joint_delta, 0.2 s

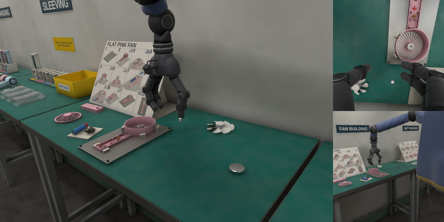R joints 109 -2 -114 80 -69 23 71, 790 196 86, -1 1 -100, -20 98 1, 77, tips 0 -57 177, 15 41 172, -15 43 173. Torso joints 594. Base. Camera 359 -445 376, 52 78 -36, 81 -58 -7

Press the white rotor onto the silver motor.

R498505491482500505477481t500511498i500489489m500488487 B500500500
